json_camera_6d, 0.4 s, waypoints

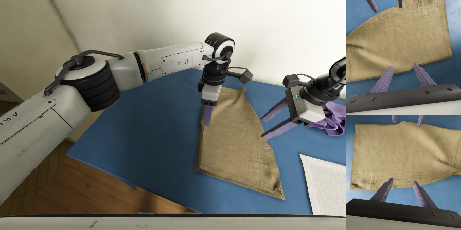R 348 44 494, -16 56 81, 35 -74 58, 71. L 145 -1 529, 12 65 75, -36 73 -57, 71. Base. Head 0 52. Camera 478, 0 -62 -78
{"right": {"position": [0.348, 0.044, 0.494], "rotation": [-0.925, -0.372, 0.076, 0.345, -0.740, 0.578], "gripper": 0.071}, "left": {"position": [0.145, -0.001, 0.529], "rotation": [0.925, 0.201, -0.323, -0.360, 0.735, -0.575], "gripper": 0.071}, "base": [0.000, 0.000, 0.000], "head": [0.001, 0.900]}

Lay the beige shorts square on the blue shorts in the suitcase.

{"right": {"position": [0.343, 0.049, 0.493], "rotation": [-0.937, -0.342, 0.072, 0.317, -0.743, 0.590], "gripper": 0.072}, "left": {"position": [0.141, -0.004, 0.535], "rotation": [0.944, 0.169, -0.283, -0.311, 0.745, -0.591], "gripper": 0.071}, "base": [0.000, 0.000, 0.000], "head": [0.000, 0.900]}
